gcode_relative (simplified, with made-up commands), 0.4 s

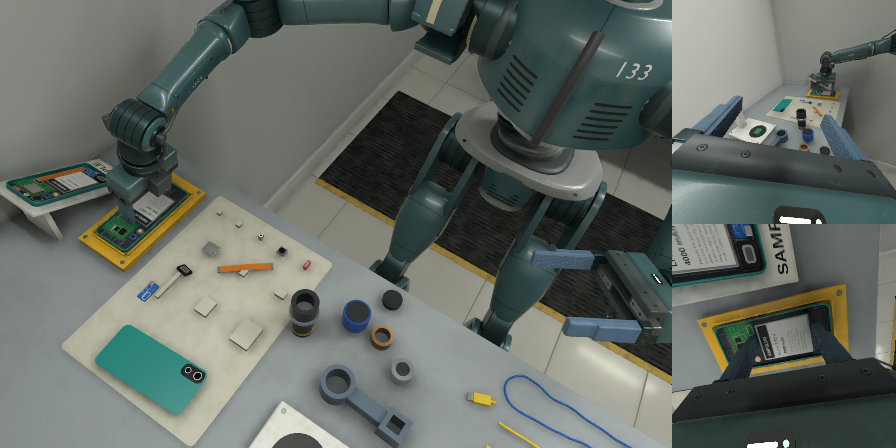R 471 -529 31, 0 -17 -98, -100 1 0, 76. L 402 102 277, 49 -87 -7, -83 -44 -36, 110. Base. Camera 808 -13 773, -54 -24 -81, -53 84 11

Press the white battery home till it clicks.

T1 G91 G1 X0.0 Y-4.6 Z5.2
